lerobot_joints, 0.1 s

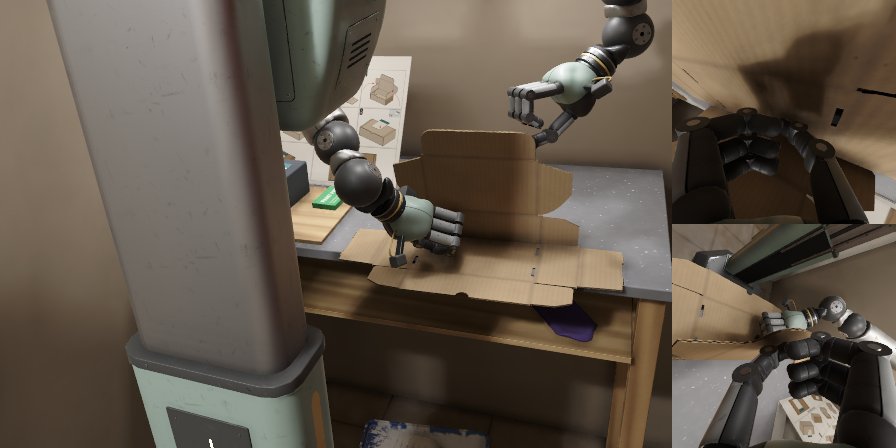R joints 100 51 -130 88 -67 60 0, 398 -265 218, -54 59 -60, -25 57 79, 0, tips 0 1 144, 23 11 109, 0 11 108, -23 11 109. L joints 70 -2 -137 102 -4 -61 63, 369 -140 17, 52 -45 -73, 22 89 -40, 0, tips 0 -2 144, 23 -11 108, 0 -12 108, -23 -11 108. Torso joints 841. Base. Camera -622 -414 594, 80 39 -45, 39 -91 -9
{"right_j1.pos": 99.9, "right_j2.pos": 50.9, "right_j3.pos": -129.9, "right_j4.pos": 88.1, "right_j5.pos": -66.9, "right_j6.pos": 60.1, "right_j7.pos": 0.5, "right_grip.pos": 0, "right_thumb_x.pos": 0.0, "right_thumb_y.pos": 1.4, "right_thumb_z.pos": 144.5, "right_index_x.pos": 23.0, "right_index_y.pos": 11.1, "right_index_z.pos": 108.5, "right_middle_x.pos": 0.0, "right_middle_y.pos": 11.2, "right_middle_z.pos": 108.3, "right_ring_x.pos": -23.0, "right_ring_y.pos": 11.1, "right_ring_z.pos": 108.5, "left_j1.pos": 69.8, "left_j2.pos": -1.6, "left_j3.pos": -136.9, "left_j4.pos": 102.3, "left_j5.pos": -3.5, "left_j6.pos": -61.0, "left_j7.pos": 62.6, "left_grip.pos": 0, "left_thumb_x.pos": 0.0, "left_thumb_y.pos": -2.3, "left_thumb_z.pos": 143.9, "left_index_x.pos": 23.0, "left_index_y.pos": -11.1, "left_index_z.pos": 108.3, "left_middle_x.pos": 0.0, "left_middle_y.pos": -11.6, "left_middle_z.pos": 108.1, "left_ring_x.pos": -23.0, "left_ring_y.pos": -11.1, "left_ring_z.pos": 108.3, "t1.pos": 841.1, "forward.pos": 0.0, "left.pos": 0.0, "turn_left.pos": 0.0}

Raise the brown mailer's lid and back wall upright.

{"right_j1.pos": 95.9, "right_j2.pos": 50.4, "right_j3.pos": -128.2, "right_j4.pos": 90.3, "right_j5.pos": -65.1, "right_j6.pos": 55.9, "right_j7.pos": 4.4, "right_grip.pos": 0, "right_thumb_x.pos": 0.0, "right_thumb_y.pos": 1.3, "right_thumb_z.pos": 144.6, "right_index_x.pos": 23.0, "right_index_y.pos": 10.9, "right_index_z.pos": 108.7, "right_middle_x.pos": 0.0, "right_middle_y.pos": 12.0, "right_middle_z.pos": 108.2, "right_ring_x.pos": -23.0, "right_ring_y.pos": 10.9, "right_ring_z.pos": 108.7, "left_j1.pos": 68.8, "left_j2.pos": -2.0, "left_j3.pos": -137.2, "left_j4.pos": 100.4, "left_j5.pos": -4.2, "left_j6.pos": -59.8, "left_j7.pos": 62.6, "left_grip.pos": 19, "left_thumb_x.pos": 0.0, "left_thumb_y.pos": 30.6, "left_thumb_z.pos": 153.8, "left_index_x.pos": 23.0, "left_index_y.pos": -11.5, "left_index_z.pos": 108.2, "left_middle_x.pos": 0.0, "left_middle_y.pos": -11.6, "left_middle_z.pos": 108.4, "left_ring_x.pos": -23.0, "left_ring_y.pos": -11.5, "left_ring_z.pos": 108.2, "t1.pos": 839.7, "forward.pos": 0.0, "left.pos": 0.1, "turn_left.pos": 0.0}
